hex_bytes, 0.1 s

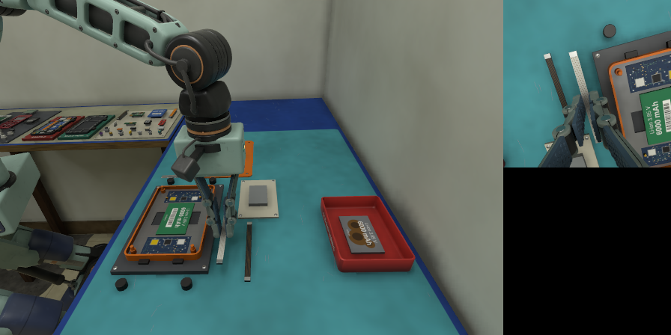R -66 346 381, 1 100 0, -100 1 2, 9. Base. Camera 400, -2 52 86, 100 4 0

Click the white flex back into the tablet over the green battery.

7628C87E3800800800FFB800800800
